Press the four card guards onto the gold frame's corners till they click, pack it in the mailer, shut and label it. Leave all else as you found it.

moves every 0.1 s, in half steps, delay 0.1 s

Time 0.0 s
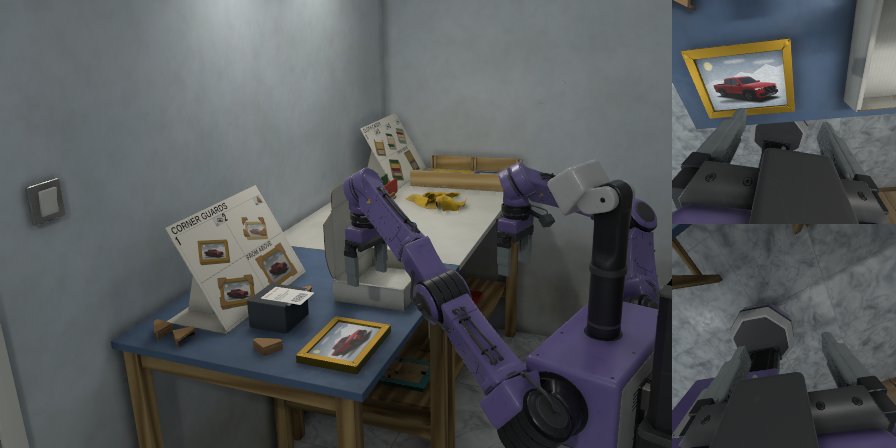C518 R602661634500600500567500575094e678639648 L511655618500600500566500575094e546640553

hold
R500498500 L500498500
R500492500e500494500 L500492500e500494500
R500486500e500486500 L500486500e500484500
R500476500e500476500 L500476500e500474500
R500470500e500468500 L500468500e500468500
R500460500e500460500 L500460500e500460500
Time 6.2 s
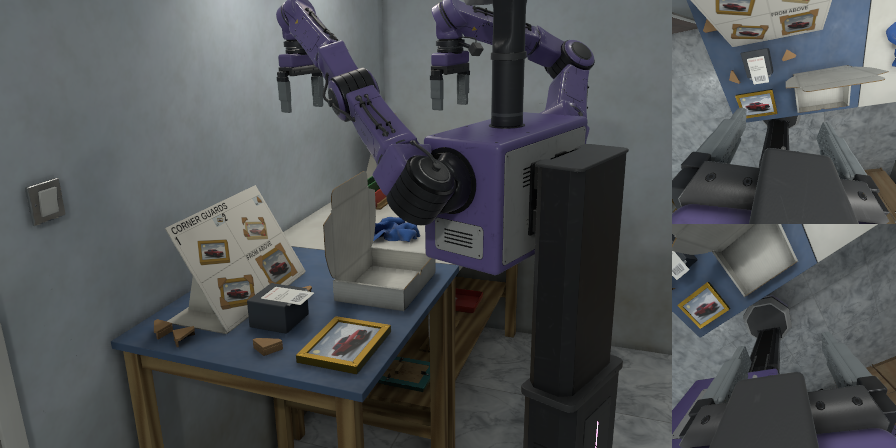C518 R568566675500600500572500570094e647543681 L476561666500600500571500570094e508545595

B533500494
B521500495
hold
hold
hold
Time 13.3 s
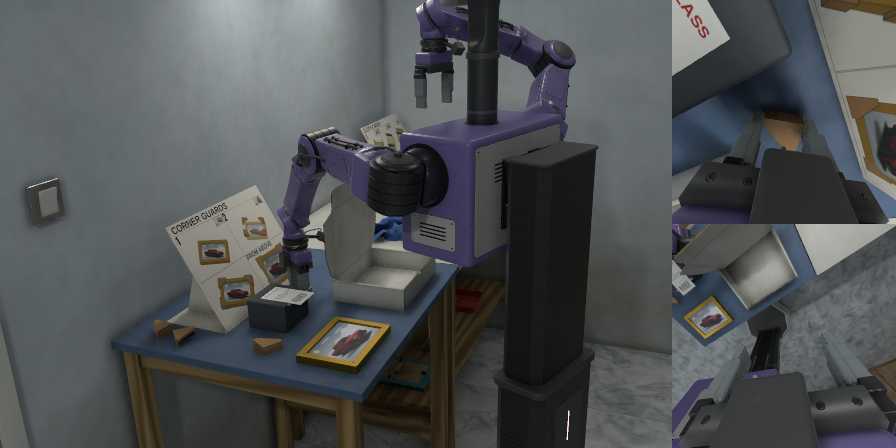C518 R561566684500600500572500569094e638543691 L466687672500600500454500589051e489577614

Le470508483
L496482499500502500500
L490448500500504500500e479466485
L467412501500516500500e476442475
L437390499500534500500e463444466
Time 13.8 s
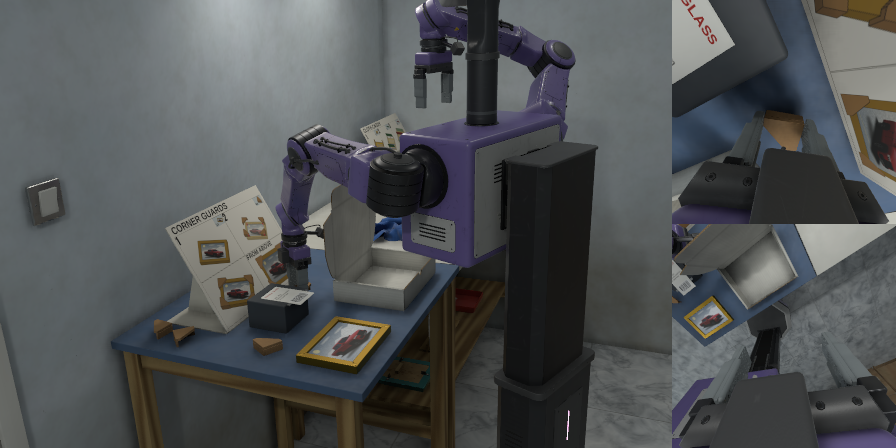C518 R561566684500600500572500569094e638543691 L465682672500600500455500589051e484575610

L424380482500556500500e455434453
L435376453500578500500e449414434
L470384422500594500500e452390413
L513398396500604500500e459382396
L554424384498608499500e471394393
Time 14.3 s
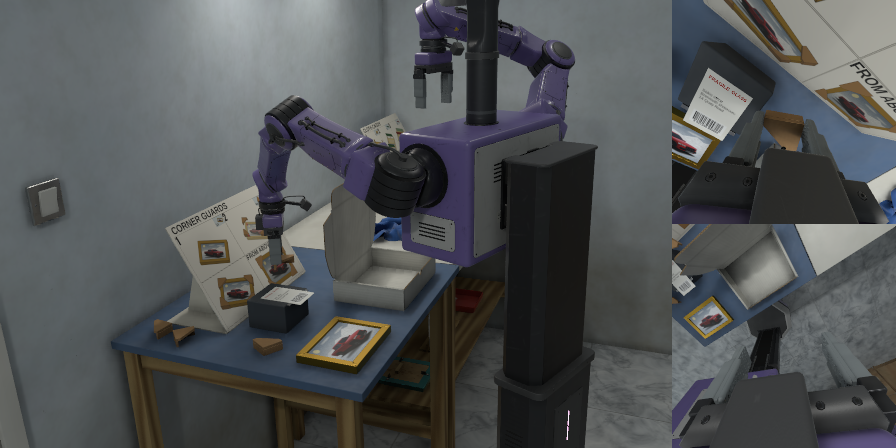C518 R561566684500600500572500569094e638543691 L454657664500600500504500600051e475558599

L587454383498610499500e481416400
L610488392498608499500e489442420
L625518405498606499500e495464449
L635538415498602499500e501482478
L641552421497600500500e508494503
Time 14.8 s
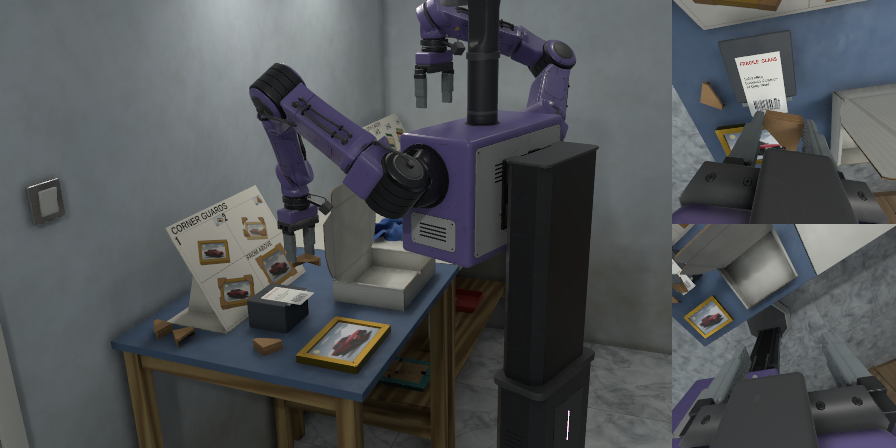C518 R561565683500600500572500569094e638543691 L474651641500600501575500566051e471540579

L639560427498600499500
L638568432498600499500
L633576438498598499500e530524571
L630580443498594499500e543534588
L615576450498584499500e547540588
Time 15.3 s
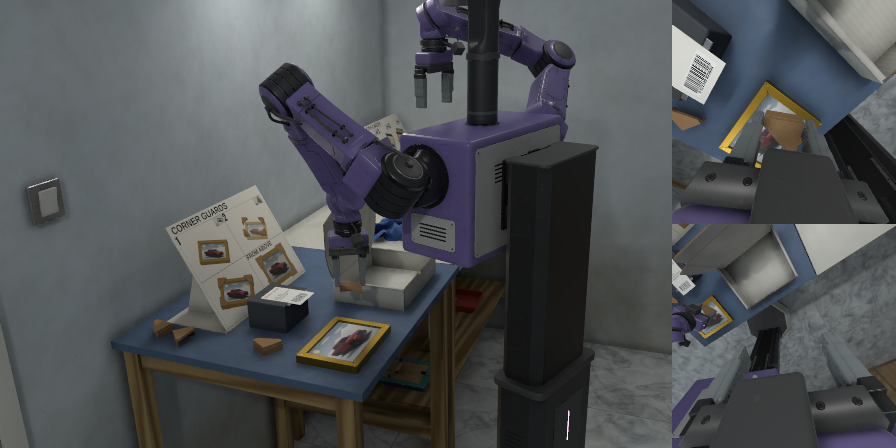C518 R561565684500600500572500569094e638543691 L504665627499600500600501497051e475541585

L595562460500568497500e545538574
L564542472501546498500e533528551
L533522485501524498500
hold
L500500500500502500500
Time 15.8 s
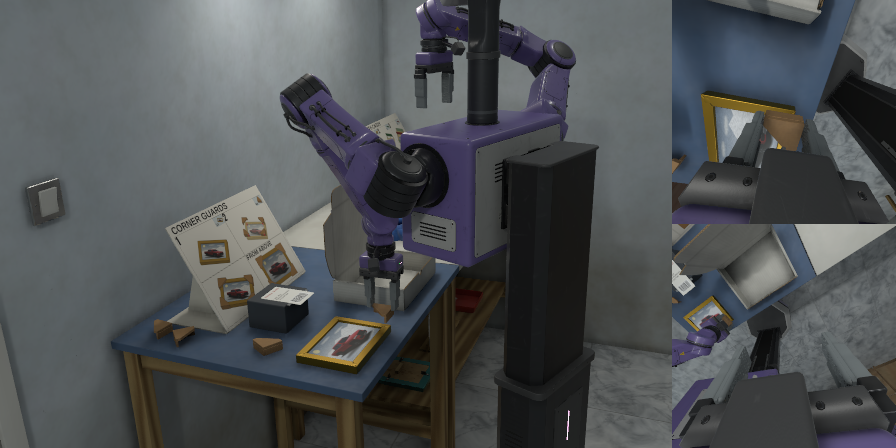C518 R561565684500600500572500569094e638543691 L520676620500600500590500457051e483548600

hold
hold
hold
L500520497
L500538497500502500500
